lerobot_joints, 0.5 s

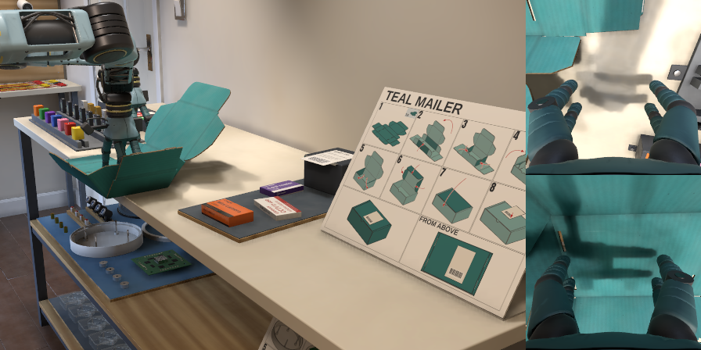R joints 93 -6 -115 73 -79 66 161, 438 83 853, 0 0 -100, -9 100 0, 112, tips 19 -66 131, 19 66 131, -19 66 132, -19 -67 131. L joints 65 50 -66 62 -97 84 105, 563 371 869, 1 -16 -99, -10 98 -16, 96, tips 19 56 131, 19 -56 131, -19 -56 131, -19 55 131. Torso joints 702. Base. Camera 19 -1390 1275, 46 85 -28, 88 -48 -1
{"right_j1.pos": 92.9, "right_j2.pos": -5.6, "right_j3.pos": -115.5, "right_j4.pos": 73.4, "right_j5.pos": -79.1, "right_j6.pos": 66.3, "right_j7.pos": 160.8, "right_grip.pos": 100, "right_thumb_x.pos": 18.6, "right_thumb_y.pos": -65.9, "right_thumb_z.pos": 131.2, "right_index_x.pos": 18.6, "right_index_y.pos": 66.4, "right_index_z.pos": 131.1, "right_middle_x.pos": -18.6, "right_middle_y.pos": 66.0, "right_middle_z.pos": 131.5, "right_ring_x.pos": -18.6, "right_ring_y.pos": -66.6, "right_ring_z.pos": 131.1, "left_j1.pos": 65.0, "left_j2.pos": 49.6, "left_j3.pos": -66.3, "left_j4.pos": 62.2, "left_j5.pos": -97.3, "left_j6.pos": 83.7, "left_j7.pos": 104.6, "left_grip.pos": 86, "left_thumb_x.pos": 18.6, "left_thumb_y.pos": 56.1, "left_thumb_z.pos": 131.3, "left_index_x.pos": 18.6, "left_index_y.pos": -55.8, "left_index_z.pos": 131.3, "left_middle_x.pos": -18.6, "left_middle_y.pos": -55.7, "left_middle_z.pos": 131.0, "left_ring_x.pos": -18.6, "left_ring_y.pos": 55.5, "left_ring_z.pos": 131.4, "t1.pos": 702.2, "forward.pos": 0.0, "left.pos": 0.0, "turn_left.pos": 0.0}

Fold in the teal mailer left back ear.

{"right_j1.pos": 90.2, "right_j2.pos": -7.0, "right_j3.pos": -116.9, "right_j4.pos": 70.6, "right_j5.pos": -80.2, "right_j6.pos": 64.8, "right_j7.pos": 160.2, "right_grip.pos": 100, "right_thumb_x.pos": 18.6, "right_thumb_y.pos": -65.8, "right_thumb_z.pos": 131.3, "right_index_x.pos": 18.6, "right_index_y.pos": 67.1, "right_index_z.pos": 130.3, "right_middle_x.pos": -18.6, "right_middle_y.pos": 66.0, "right_middle_z.pos": 131.6, "right_ring_x.pos": -18.6, "right_ring_y.pos": -65.7, "right_ring_z.pos": 131.3, "left_j1.pos": 64.0, "left_j2.pos": 49.8, "left_j3.pos": -66.5, "left_j4.pos": 63.6, "left_j5.pos": -97.5, "left_j6.pos": 82.8, "left_j7.pos": 105.7, "left_grip.pos": 86, "left_thumb_x.pos": 18.6, "left_thumb_y.pos": 56.6, "left_thumb_z.pos": 130.9, "left_index_x.pos": 18.6, "left_index_y.pos": -56.6, "left_index_z.pos": 130.7, "left_middle_x.pos": -18.6, "left_middle_y.pos": -55.7, "left_middle_z.pos": 130.3, "left_ring_x.pos": -18.6, "left_ring_y.pos": 56.1, "left_ring_z.pos": 130.6, "t1.pos": 702.2, "forward.pos": 0.0, "left.pos": 0.0, "turn_left.pos": 0.0}
